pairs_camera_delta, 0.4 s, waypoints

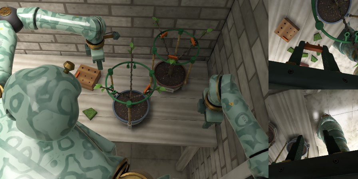R 251 103 873, 0 52 86, -4 86 -51, 46. L -150 -115 1059, -1 51 86, 19 85 -50, 41. Base. Camera 1218, 0 -51 -86

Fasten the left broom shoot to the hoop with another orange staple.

R: position x=+0 y=+0 z=+0 rotation rx=+0.0 ry=+0.0 rz=+0.0 | L: position x=+55 y=+62 z=-41 rotation rx=-0.1 ry=-6.1 rz=-11.0 grip=-10 | base forward=+0 left=+0 turn_left=+0.0
